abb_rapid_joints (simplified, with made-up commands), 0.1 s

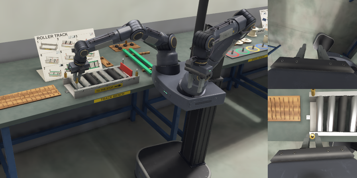R joints -30 74 -51 46 11 71 81, 662 -145 134, 8 -30 -95, -97 -26 0, 17. L joints -16 -15 -38 99 -28 85 -1, 268 448 332, 0 -1 -100, 34 -94 0, 43. Torso joints 581. Base. Camera 1012 1426 981, -36 -79 -49, -92 38 6
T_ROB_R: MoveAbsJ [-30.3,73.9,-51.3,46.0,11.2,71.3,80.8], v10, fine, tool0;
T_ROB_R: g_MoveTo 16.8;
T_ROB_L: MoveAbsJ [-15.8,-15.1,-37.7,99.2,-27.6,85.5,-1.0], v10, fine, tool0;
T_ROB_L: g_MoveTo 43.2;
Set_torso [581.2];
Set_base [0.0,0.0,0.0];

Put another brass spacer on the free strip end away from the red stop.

T_ROB_R: MoveAbsJ [-30.1,74.9,-51.0,46.6,11.3,69.8,81.2], v40, fine, tool0;
T_ROB_R: g_MoveTo 0.0;
Set_base [0.0,-0.1,0.0];
